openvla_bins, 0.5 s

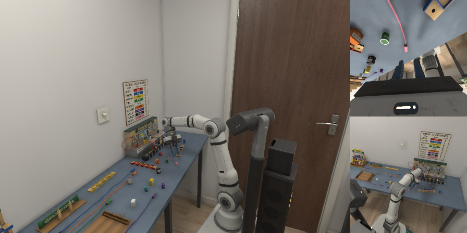R 10 246 1160, 27 92 -29, 90 -13 42, 26. Base. Camera 622, -1 -96 -27

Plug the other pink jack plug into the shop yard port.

127 140 131 118 133 125 61 128 128 128
